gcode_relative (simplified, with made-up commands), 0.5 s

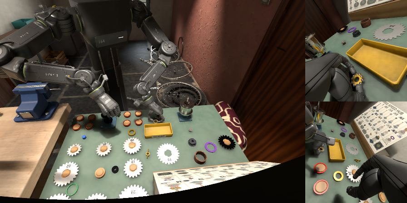R 471 -185 931, -3 12 -99, 97 26 1, 10, tips 13 23 105, 13 55 105, 5 37 62, -9 34 55, -18 33 50. L 539 -2 804, 16 -20 -97, -80 -61 0, 14, tips 14 -20 91, 15 -57 92, 5 -37 55, -8 -35 49, -18 -34 44. Base. Camera 934 -315 1404, -60 45 -66, 60 80 0

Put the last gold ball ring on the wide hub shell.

T1 G91 G1 X0.0 Y0.0 Z0.0 A0.0 B0.0 C0.0 S10.6
T2 G91 G1 X14.8 Y33.5 Z83.9 A-0.2 B-0.1 C-8.1 S11.5
T2 M100 (thumb) 0.2 1.8 0.3
T2 M100 (index) -0.6 -1.1 0.5
T2 M100 (middle) 0.0 -0.5 1.8
T2 M100 (ring) 0.1 -0.1 1.0
T2 M100 (little) -0.3 0.0 1.1
